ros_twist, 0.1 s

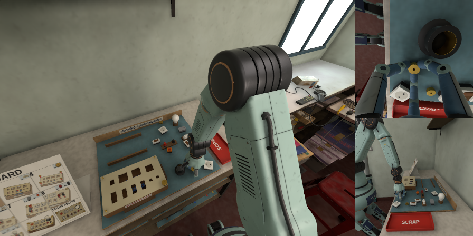R 331 -20 30, 1 0 -100, 97 -26 1, 19, tips 0 -17 146, 15 8 146, -15 9 146. Base. Camera 50 180 732, 67 -26 -70, -36 -93 0

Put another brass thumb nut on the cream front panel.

twist: {linear: {x: 0.000, y: 0.000, z: 0.009}, angular: {x: 0.00, y: 0.00, z: 0.00}}
gripper: {position: 0.004}
thumb: {thumb_x: 0.000, thumb_y: 0.000, thumb_z: 0.000}
index: {index_x: 0.000, index_y: 0.000, index_z: 0.000}
middle: {middle_x: 0.000, middle_y: 0.000, middle_z: 0.000}
cmd_vel: {linear: {x: 0.000, y: 0.000}, angular: {z: 0.00}}
